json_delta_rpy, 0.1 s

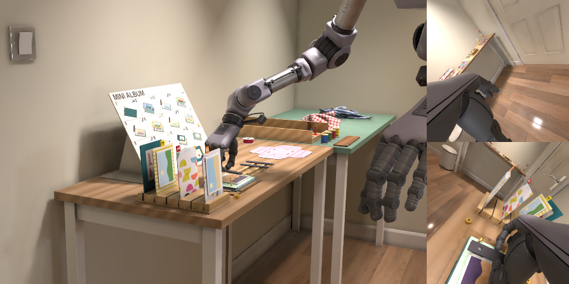R 338 -465 49, 0 0 -100, 92 40 0, 5, tips 15 31 109, 22 58 110, 5 45 65, -12 42 57, -28 39 52. L 593 425 239, 0 0 -100, -100 0 0, 96, tips 15 12 123, 26 -105 124, 5 -106 125, -16 -106 122, -40 -102 103. Base. Camera 1124 891 439, -47 -86 -19, -88 48 1

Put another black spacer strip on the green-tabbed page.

{"right": {"position": {"x": 2.0, "y": 1.4, "z": -0.5}, "grip": 0.00}}
